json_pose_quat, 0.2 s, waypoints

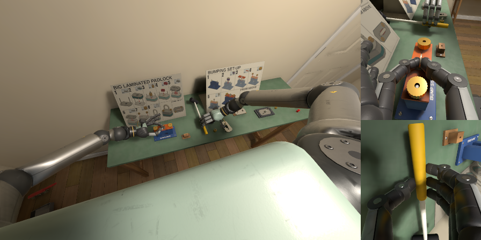R 464 -287 887, 7 70 -71, 1 71 70, 12, tips 0 -16 144, 23 15 146, 0 14 147, -23 14 146. L 482 -4 952, 7 -95 -31, -100 -6 -4, 0, tips 0 7 145, 23 -78 145, 0 -6 146, -23 -78 145. Base. Head -16 58. Camera 120 -21 1600, 50 -15 -85, -28 -96 0
{"right": {"position": [0.464, -0.287, 0.887], "rotation": [0.029, 0.018, 0.925, 0.379], "gripper": 0.012, "thumb": [0.000, -0.016, 0.144], "index": [0.023, 0.015, 0.146], "middle": [0.000, 0.014, 0.147], "ring": [-0.023, 0.014, 0.146]}, "left": {"position": [0.482, -0.004, 0.952], "rotation": [0.392, 0.581, -0.563, 0.439], "gripper": 0.000, "thumb": [0.000, 0.007, 0.145], "index": [0.023, -0.078, 0.145], "middle": [0.000, -0.006, 0.146], "ring": [-0.023, -0.078, 0.145]}, "base": [0.000, 0.000, 0.000], "head": [-0.286, 1.021]}

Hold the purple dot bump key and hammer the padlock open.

{"right": {"position": [0.464, -0.292, 0.895], "rotation": [0.017, 0.025, 0.889, 0.456], "gripper": 0.000, "thumb": [0.000, 0.006, 0.133], "index": [0.023, 0.003, 0.142], "middle": [0.000, 0.000, 0.142], "ring": [-0.023, 0.001, 0.141]}, "left": {"thumb": [0.000, -0.014, 0.132], "index": [0.023, -0.077, 0.145], "middle": [0.000, 0.027, 0.124]}, "head": [-0.284, 1.019]}
